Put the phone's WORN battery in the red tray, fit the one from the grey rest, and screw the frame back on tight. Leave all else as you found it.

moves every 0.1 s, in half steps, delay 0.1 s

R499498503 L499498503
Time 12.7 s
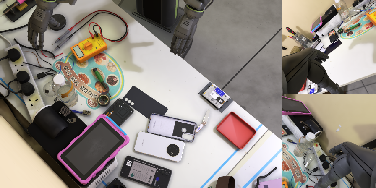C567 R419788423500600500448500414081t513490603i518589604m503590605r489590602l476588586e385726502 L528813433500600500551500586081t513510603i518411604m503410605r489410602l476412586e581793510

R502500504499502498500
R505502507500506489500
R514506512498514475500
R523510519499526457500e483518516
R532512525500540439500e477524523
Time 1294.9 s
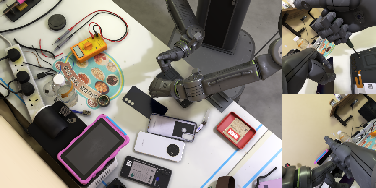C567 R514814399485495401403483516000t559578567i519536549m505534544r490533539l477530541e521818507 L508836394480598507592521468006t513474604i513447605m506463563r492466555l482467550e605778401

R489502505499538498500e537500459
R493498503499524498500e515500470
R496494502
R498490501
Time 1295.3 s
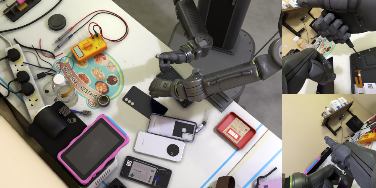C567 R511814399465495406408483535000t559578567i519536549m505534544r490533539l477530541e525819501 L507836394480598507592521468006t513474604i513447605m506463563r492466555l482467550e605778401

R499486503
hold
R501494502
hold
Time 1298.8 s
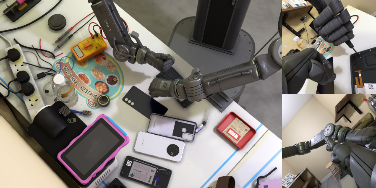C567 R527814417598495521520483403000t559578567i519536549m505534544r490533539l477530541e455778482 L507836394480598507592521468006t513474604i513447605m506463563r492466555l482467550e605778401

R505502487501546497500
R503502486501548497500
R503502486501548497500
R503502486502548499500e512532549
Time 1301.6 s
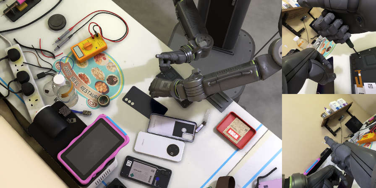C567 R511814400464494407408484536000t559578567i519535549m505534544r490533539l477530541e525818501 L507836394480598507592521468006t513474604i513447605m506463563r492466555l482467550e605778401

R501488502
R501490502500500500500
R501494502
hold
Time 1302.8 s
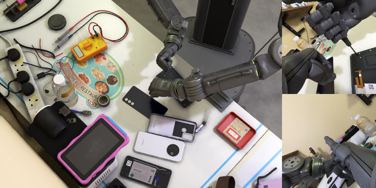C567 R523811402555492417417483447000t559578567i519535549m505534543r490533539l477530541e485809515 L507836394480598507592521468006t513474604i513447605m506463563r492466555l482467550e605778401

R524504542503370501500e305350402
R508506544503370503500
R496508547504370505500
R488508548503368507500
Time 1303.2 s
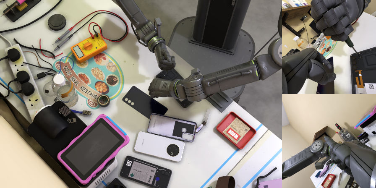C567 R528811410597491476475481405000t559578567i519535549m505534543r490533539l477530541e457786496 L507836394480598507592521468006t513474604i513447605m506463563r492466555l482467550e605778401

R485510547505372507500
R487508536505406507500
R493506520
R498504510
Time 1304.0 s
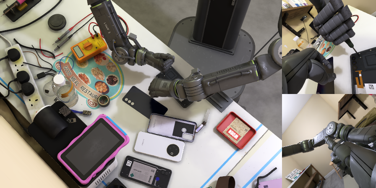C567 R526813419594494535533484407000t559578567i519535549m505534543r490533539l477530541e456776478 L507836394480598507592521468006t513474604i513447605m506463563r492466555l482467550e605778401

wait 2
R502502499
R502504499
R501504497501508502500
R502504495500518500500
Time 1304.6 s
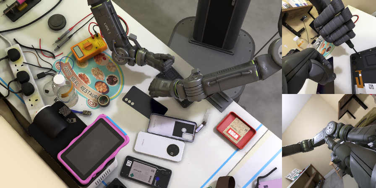C567 R526814418594494535533484407000t559578567i519536549m505534544r490533539l477530541e456776478 L507836394480598507592521468006t513474604i513447605m506463563r492466555l482467550e605778401

R505504491500530500500
R506504489500540500500
R505502487500544500500
R505502487501546497500
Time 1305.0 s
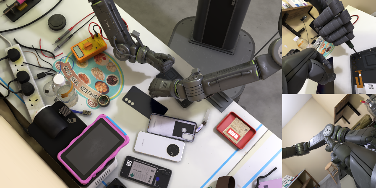C567 R527814416598495517516483403000t559578567i519536549m505534544r490533539l477530541e455778484 L507836394480598507592521468006t513474604i513447605m506463563r492466555l482467550e605778401

R503502486501548497500
R503502486501548497500
R503502486500548500500
R501504487500548500500
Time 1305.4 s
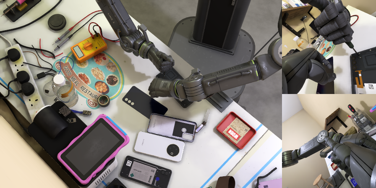C567 R527814413599495490489484402000t559578567i519536549m505534544r490533539l477530541e455783493 L507836394480598507592521468006t513474604i513447605m506463563r492466555l482467550e605778401

R501504487500548500500
R498502486499548498500
R498502486499548498500e544556553
R496502486499550498500e555560553
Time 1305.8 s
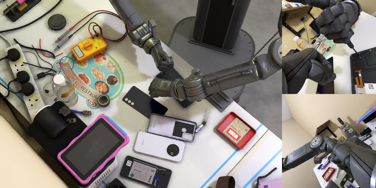C567 R527814409593495463463483409000t559578567i519536549m505534544r490533539l477530541e461791503 L507836394480598507592521468006t513474604i513447605m506463563r492466555l482467550e605778401

R494502485499554498500e570566558
R494502485499558498500e585572558
R491502484499560498500e601574555
R489502485502564499500e610570545
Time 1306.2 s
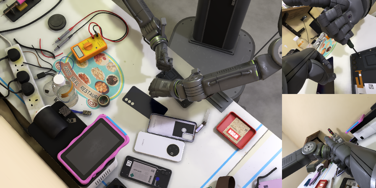C567 R525814405577494436436483425000t559578567i519536549m505534543r490533539l477530541e474803512 L507836394480598507592521468006t513474604i513447605m506463563r492466555l482467550e605778401

R486502486502566499500e616564534
R484502487502566499500
R483502490499566498500
R484504492499566498500
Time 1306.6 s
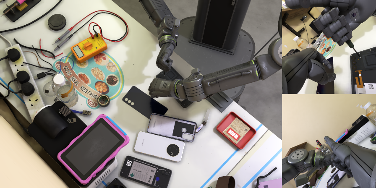C567 R522814402548495413413483453000t559578567i519536549m505534544r490533539l477530541e493812517 L507836394480598507592521468006t513474604i513447605m506463563r492466555l482467550e605778401

R482504493500566500500
R481504495502566499500
R481504495501566497500e596520460
R480502498499566498500e588514450
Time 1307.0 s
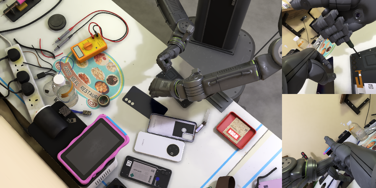C567 R517814400512495401402483489000t559578567i519536549m505534544r490533539l477530541e511817513 L508836394480598507592521468006t513474604i513447605m506463563r492466555l482467550e605778401

R480502500499562498500
R482502503499558498500
R486502504499548498500
R489502505500538500500e537500459
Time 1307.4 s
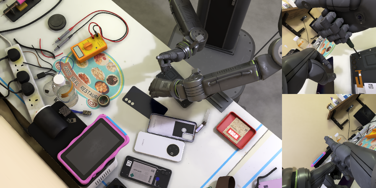C567 R513814399477495403404484524000t559578567i519536549m505534544r490533539l477530541e524818505 L508836394480598507592521468006t513474604i513447605m506463563r492466555l482467550e605778401

R493498503500524500500e515500470
R496494502
R498490501
R499486503
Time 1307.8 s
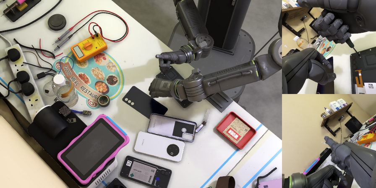C567 R511814399464495407408483536000t559578567i519535549m505534543r490533539l477530541e526819502 L507836394480598507592521468006t513474604i513447605m506463563r492466555l482467550e605778401

hold
hold
R501498502
hold
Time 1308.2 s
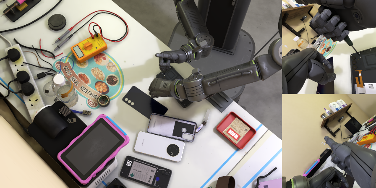C567 R511812400464495407408484536000t559578567i519535549m505534543r490533539l477530541e526818502 L507836394480598507592521468006t513474604i513447605m506463563r492466555l482467550e605778401

hold
R513498501498458501500
R529496501498416501500
R540496507500384500500e329478583
R544496516500372500500
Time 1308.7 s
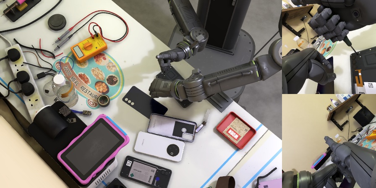C567 R516812399500494400401483501000t559578567i519535549m505534543r490533539l477530541e511818511 L508836394480598507592521468006t513474604i513447605m506463563r492466555l482467550e605778401

R543498525500368500500
R541498531500368500500
R534500535500368500500
R525504539503370501500
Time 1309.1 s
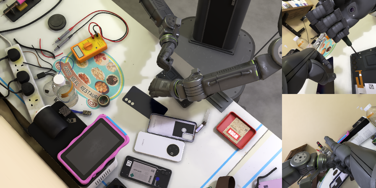C567 R526811404570492429429482432000t559578567i519535549m505534543r490533539l477530541e476804513 L507836394480598507592521468006t513474604i513447605m506463563r492466555l482467550e605778401

R510506544503370503500
R498508546504370505500
R488508548502368506500
R485510547505372507500
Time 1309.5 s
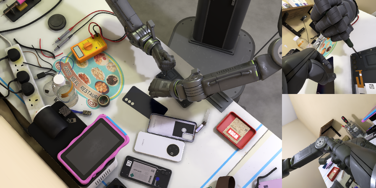C567 R528811413599491495493481402000t559578567i519535549m505534543r490533539l477530541e455782490 L507836394480598507592521468006t513474604i513447605m506463563r492466555l482467550e605778401

R487510536506408508500
R491506521503448507500
R498504510
hold
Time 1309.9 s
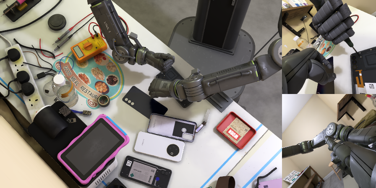C567 R526813418594494534533484407000t559578567i519535549m505534543r490533539l477530541e455776478 L507836394480598507592521468006t513474604i513447605m506463563r492466555l482467550e605778401

R503504501
hold
hold
R503500501
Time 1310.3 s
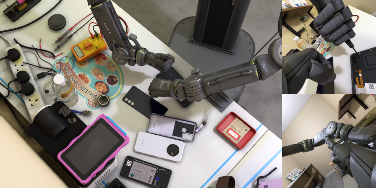C567 R526814418593495535534483407000t559578567i519536549m505534543r490533539l477530541e456776478 L507836394480598507592521468006t513474604i513447605m506463563r492466555l482467550e605778401

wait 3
R501496502
R501492502
hold
R503492501
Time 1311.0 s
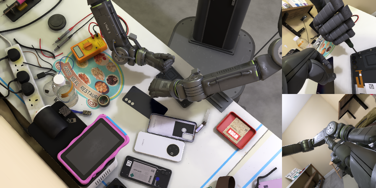C567 R526813419594495535534483407000t559578567i519535549m505534543r490533539l477530541e455776478 L507836394480598507592521468006t513474604i513447605m506463563r492466555l482467550e605778401

hold
R503492501
hold
hold
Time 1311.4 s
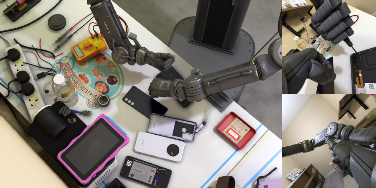C567 R526812418593495535534483407000t559578567i519535549m505534543r490533539l477530541e455775478 L507836394480598507592521468006t513474604i513447605m506463563r492466555l482467550e605778401

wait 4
R505500502
hold
hold
R503498501
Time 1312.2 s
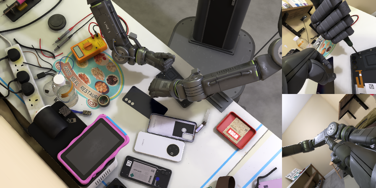C567 R526812419593494535534483407000t559578567i519535549m505534543r490533539l477530541e455776478 L507836394480598507592521468006t513474604i513447605m506463563r492466555l482467550e605778401

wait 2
R503500501
R503502501
R503504501
hold
R503504501
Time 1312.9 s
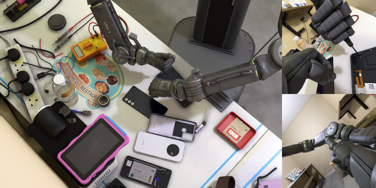C567 R526813419593494535534483407000t559578567i519535549m505534543r490533539l477530541e456776478 L507836394480598507592521468006t513474604i513447605m506463563r492466555l482467550e605778401

hold
R501504502
R501504502
hold
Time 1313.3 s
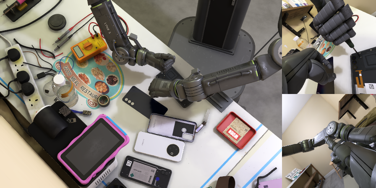C567 R526814419593494535534483407000t559578567i519535549m505534543r490533539l477530541e456776478 L507836394480598507592521468006t513474604i513447605m506463563r492466555l482467550e605778401

hold
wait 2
R501502502
R501504502502502499500
R502504499502510499500
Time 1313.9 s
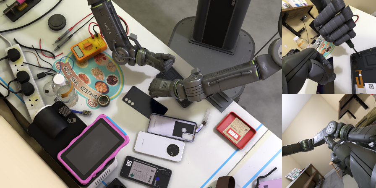C567 R526814419593495535534483407000t559578567i519536549m505534543r490533539l477530541e456776478 L507836394480598507592521468006t513474604i513447605m506463563r492466555l482467550e605778401

R503504497502520499500
R505504491502530499500
R506504489502538499500
R505504487502544499500
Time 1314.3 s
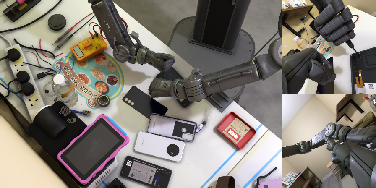C567 R527814417597495524523483404000t559578567i519536549m505534544r490533539l477530541e455778482 L507836394480598507592521468006t513474604i513447605m506463563r492466555l482467550e605778401

R505504487501546497500
R504504488501548497500
R503504486501548497500e507528547
R503504486501548497500
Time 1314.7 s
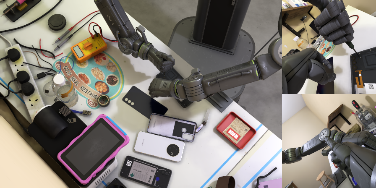C567 R528814414600495497496483402000t559578567i519536549m505534544r490533539l477530541e455781491 L507836394480598507592521468006t513474604i513447605m506463563r492466555l482467550e605778401

R502504484501548497500
R501504487501548497500
R498504486501548497500
R498504486501550497500
